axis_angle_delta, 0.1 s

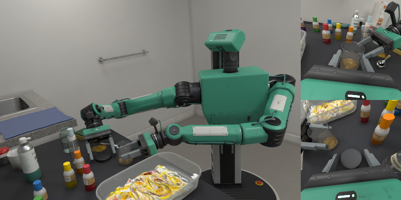R 505 -587 19, 67 39 -63, 50 -86 1, 80. L 530 -492 39, 32 -93 -17, -94 -33 -1, 57. Camera 1289 -248 480, -94 -15 -29, -12 99 -10

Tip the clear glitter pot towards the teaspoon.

right position: 0.0 0.0 1.5
left position: 0.0 0.0 0.0; rotation: 0.73 -0.68 -0.02 0.1; gripper: 4.0
